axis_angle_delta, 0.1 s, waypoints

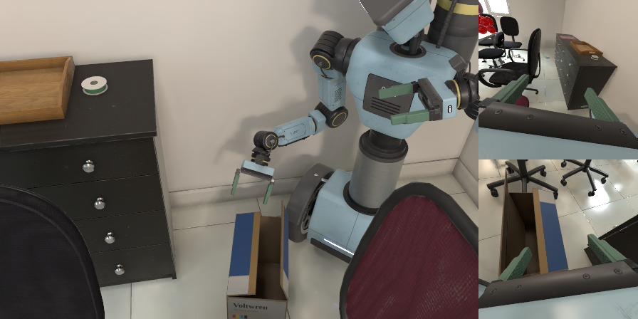R 330 -327 450, 70 15 -70, 48 -82 31, 110. L 396 83 1042, 55 -80 -24, -83 -54 -12, 110. Camera 1259 288 1614, -61 -43 -66, -58 82 0

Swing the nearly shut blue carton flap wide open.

right position: 0.5 0.6 -1.6; rotation: 0.29 -0.88 -0.38 0.6
left position: 0.0 0.0 0.0
